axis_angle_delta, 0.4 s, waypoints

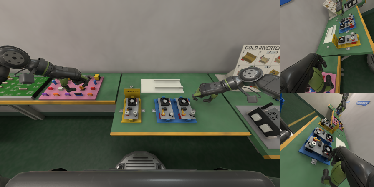R 412 -342 54, 4 6 -100, 18 98 6, 16, tips 17 25 107, 17 69 108, 7 43 74, -10 41 66, -21 39 60. L 421 302 149, 0 0 -100, -57 82 0, 15, tips 17 -26 106, 17 -68 108, 6 -44 74, -10 -40 66, -21 -39 60. Base. Head 0 50. Camera 98 -1 496, 64 0 -77, 0 -100 0

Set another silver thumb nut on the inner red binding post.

right position: 10.2 -5.6 -1.9; rotation: -0.31 0.22 0.93 10.6; gripper: 1.6; thumb: 0.0 0.0 0.0; index: 0.0 0.0 0.0; middle: 0.0 0.0 0.0; ring: 0.0 0.0 0.0; little: 0.0 0.0 -0.1
left position: 0.0 0.0 -0.1; rotation: -0.72 0.65 -0.23 0.1; gripper: 1.5; thumb: 0.0 0.0 0.0; index: 0.0 0.0 0.0; middle: 0.0 0.0 0.0; ring: 0.0 0.0 0.0; little: 0.1 0.0 0.0
base: 0.0 0.0 0.0
